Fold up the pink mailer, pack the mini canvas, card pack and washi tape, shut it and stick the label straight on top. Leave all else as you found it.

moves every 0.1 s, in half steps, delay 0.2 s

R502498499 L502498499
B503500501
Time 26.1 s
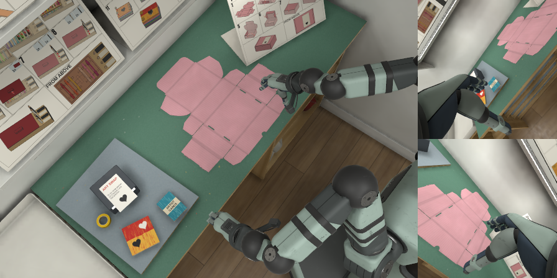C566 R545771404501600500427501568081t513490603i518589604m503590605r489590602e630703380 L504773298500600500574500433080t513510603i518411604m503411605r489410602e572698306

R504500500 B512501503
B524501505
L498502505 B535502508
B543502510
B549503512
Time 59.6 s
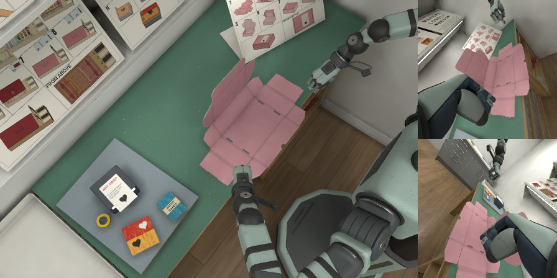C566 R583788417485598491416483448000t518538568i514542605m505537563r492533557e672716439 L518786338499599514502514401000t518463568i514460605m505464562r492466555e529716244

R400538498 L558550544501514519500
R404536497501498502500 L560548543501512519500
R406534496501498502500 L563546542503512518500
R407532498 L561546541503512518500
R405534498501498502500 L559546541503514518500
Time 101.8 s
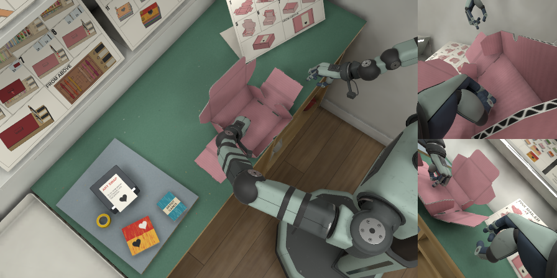C566 R588804436468595506416469544051t514507605i515577607m503564603r490551597e689737435 L521828399508598517454519413000t518463568i515464603m505464562r492466555e519742319

Rt500492498m500512499r501516498 Li500501499
Rr501508499
R497512499t500505501i500497501m500498500r500498499
R497550497500502500500i500495501m500495500r500495500 Li500501500
R490574491499506503500t500506501i500495501e428500535
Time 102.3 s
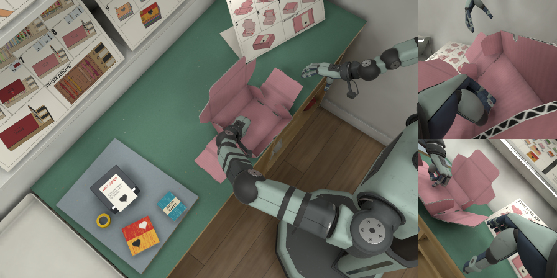C566 R588805436468595506416469544081t513490603i518588605m503589605r490588602e688737435 L521829399508598517454519413000t518463568i515464603m505464562r492466555e519742319

R476556473495514510500i500498500m500496500r500498500 Li500502499
R464522456491522516500i500501499m500497500 Li500503499
R460502447489526517500i500503498r500499500
R459498449491526516500i500503498
R459498449492526518500i500504498
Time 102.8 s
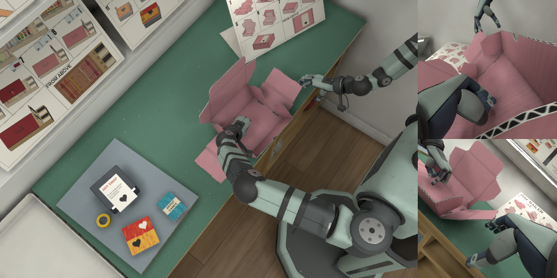C566 R581815428461592506426465557072t513496604i517579607m503583605r490583602e667741443 L521829399508598517454519413000t518463568i515465603m505464562r492466555e519742319

R462500452491524516500i500504498e417602485 Li500502499
R474502465494518511500i501505497e449596475 Li500501499
R483500479498512507500i501506496e476578473
R482500475500508506500i501505496e503590464
R484500481501508504500e534602450
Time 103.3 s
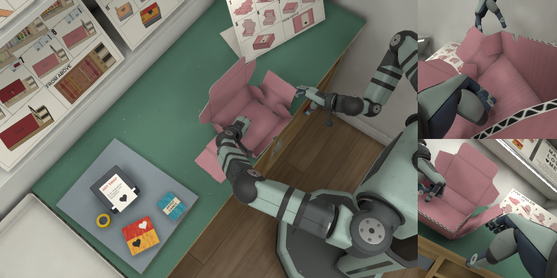C566 R574815418452587508442461571073t513496604i518582605m503582605r490583602e650762440 L521829399508598517454519413000t518463568i515464603m505464562r492466555e519742319

R488500485503508503500e545602440
R489498487502508506500e543596428 Li500502499
R485498482502510506500i500500501e532606406
R481498478502516506500i500499501e520614374 Li500503499
R479502474503520507500i500498502e501606358
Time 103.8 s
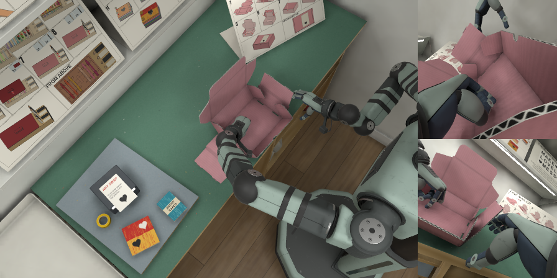C566 R570815414449585512449458575075t513496604i518586603m503582605r490583602e659788423 L521829399508598517454519413000t518463568i515464602m505464562r492466555e519742319

R482502475502518506500i500497502e488572380 Li501503499
R487502484503510503500i500496502e487536434
Re494510479
Ri500496501
Li500503498
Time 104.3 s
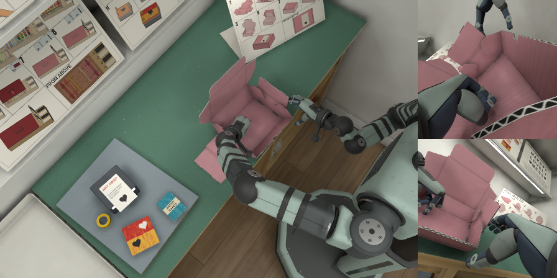C566 R566815410448583520459455580074t513496604i517584605m503582605r490583602e658804399 L520828399508598518454519413000t518463568i516464603m505464562r492466555e519742319

Ri501498500 Li499502499
hold
R488496507e494500500 Li500503499
R471492520499498498500e488500502
R460492529499496498500e481496512 Li500502499
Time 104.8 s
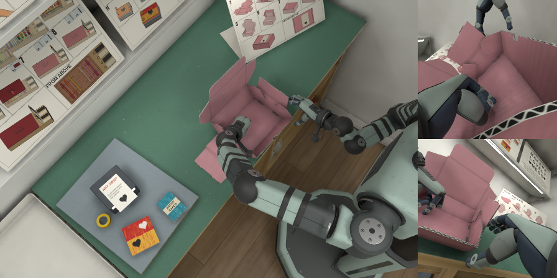C566 R566815411448583520459455579073t513496604i518581605m503582605r490583602e658804399 L521829399508598517454519413000t518463568i515464603m505464562r492466555e519742319

R458492529501496497500e480490525 Li500501499
R465490516511490500500e486484536
R475488497520482503500i501501501e502480538 Li499500500
R481492484523476499500e513482534
R481494479522474496500i501501500 Li499500500
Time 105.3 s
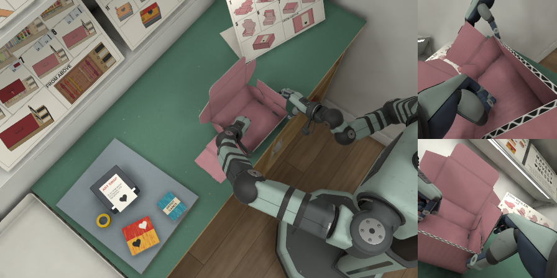C566 R557812415447582522453450573075t512495604i517582606m503582605r490583602e655802406 L521829399508598517454519413000t518463568i515464603m505464562r492466555e519742319

R479498478517472489500t501502501
R476500477511470483500t501504501i501502499
R478504483502472478500t501504501i501499500r500499500 Li499499500
R482510488499478477500t501510502i501497501m500498500r500496500
R489508494497486482500t501516502i502492502m500496500r500495500
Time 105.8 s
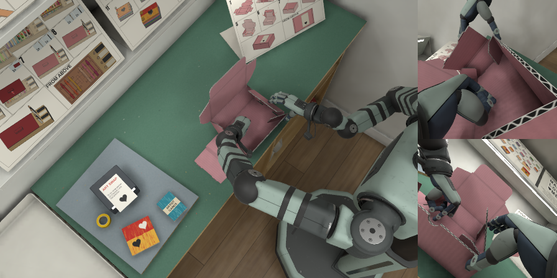C566 R553812411451585519432449553077t511494604i516584605m503582605r490583602e656795415 L520829399508598517454519413000t518463568i515465603m505464562r492466555e519742319

R494506496t502521502i502490502m500495500 Li499499500
Rt501518501i502492501m500497500 Li499500500
Rt501515501i501493501
Rt501509501i501496501m500501500
Rt501506501i501498501m500502500 L500518489i500501499
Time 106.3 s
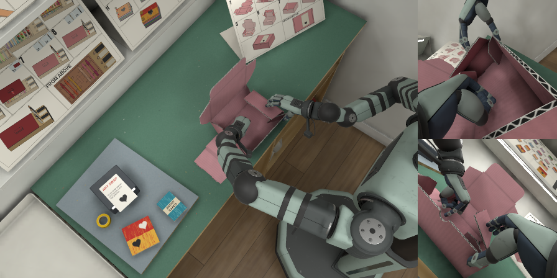C566 R552813411457589515425455549068t512499605i517581606m503578605r490578602e656792419 L520829399507598517454519413000t518463568i515464603m505464562r492466555e519742319

Rt501504500i501499500 L500508489i500502499
Rt501503501i501500500m500502500 L500482489i500502499
Rt501503500 L503444490
Rr500499500 L500408496i499498501e490434474
Rt500503500i500496501m500499500 L502394495i499495503
